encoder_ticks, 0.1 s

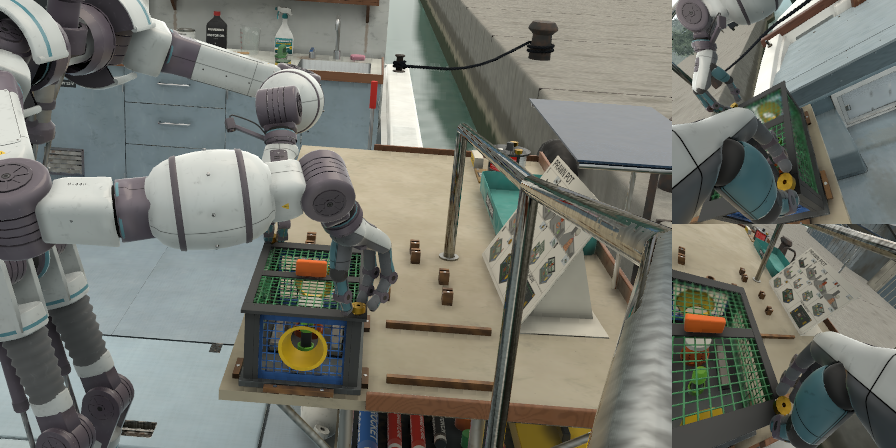R joints 72 53 -57 85 93 -67 -37, 750 -311 1052, 0 -1 -100, 51 86 -1, 27, tips 21 35 153, 30 82 155, 6 82 154. L joints 79 40 -78 124 64 -63 19, 514 -50 1053, 0 1 -100, -43 90 1, 25, tips 22 -35 153, 30 -81 154, 5 -81 154. Torso joints 551. Base. Camera 1020 -1632 1659, -22 92 -33, 97 25 6
2862,2654,1405,3015,3103,1281,1631,27,21,35,153,30,82,155,6,82,154,2949,2500,1164,3458,2776,1334,2261,25,22,-35,153,30,-81,154,5,-81,154,551,0,0,2048

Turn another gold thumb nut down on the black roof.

2904,2590,1395,2889,3217,1124,1319,27,21,35,153,30,81,154,6,82,154,2898,2463,1199,3512,2572,1171,2583,27,21,-34,153,30,-81,154,5,-82,154,551,0,0,2048
